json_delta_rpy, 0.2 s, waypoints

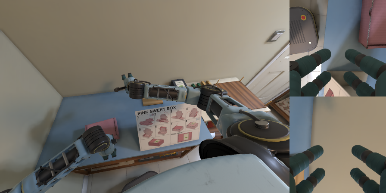R 616 -152 331, 85 -4 -53, 53 -3 85, 37, tips 19 -27 131, 19 26 131, -19 26 131, -19 -27 131. L 335 57 206, 14 -2 -99, 98 -14 14, 18, tips 19 17 131, 19 -17 131, -19 -17 131, -19 17 131. Base. Head -26 50. Camera 123 -31 796, 57 -28 -77, -44 -90 0

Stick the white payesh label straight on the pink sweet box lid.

{"right": {"position": {"x": 0.6, "y": -0.7, "z": -0.4}, "rotation": {"roll": 0.1, "pitch": 0.0, "yaw": 0.0}, "grip": 0.34, "thumb": {"thumb_x": 0.0, "thumb_y": -0.7, "thumb_z": 0.4}, "index": {"index_x": 0.0, "index_y": 0.9, "index_z": 0.8}, "middle": {"middle_x": 0.0, "middle_y": 0.0, "middle_z": -0.1}, "ring": {"ring_x": 0.0, "ring_y": -0.1, "ring_z": -0.1}}, "left": {"position": {"x": 0.4, "y": -1.0, "z": -0.1}, "rotation": {"roll": 0.1, "pitch": 0.0, "yaw": 0.0}, "index": {"index_x": 0.0, "index_y": 0.1, "index_z": 0.0}, "middle": {"middle_x": 0.0, "middle_y": 0.1, "middle_z": 0.0}, "ring": {"ring_x": 0.0, "ring_y": 0.3, "ring_z": -0.1}}, "base": {"forward": -16.0, "left": -52.8, "turn_left": 0.0}}
